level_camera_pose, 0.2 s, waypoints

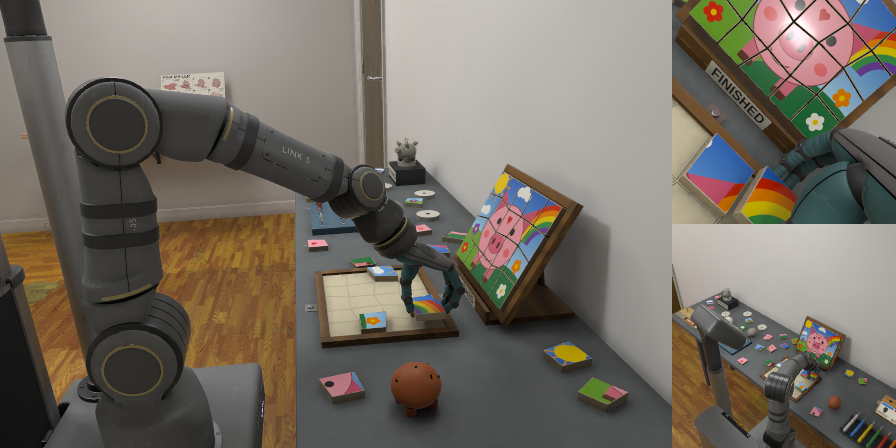R 122 382 695, 0 100 1, 100 0 6, 40, tips 13 11 105, 20 64 105, 6 64 106. Base. Camera 420, -2 33 94, 100 5 0
R531595424500600501600500506040t500500500i500500500m500500500 B500500500

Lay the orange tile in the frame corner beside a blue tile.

R531596424500600501600500505025t501512498i499494499m500494499
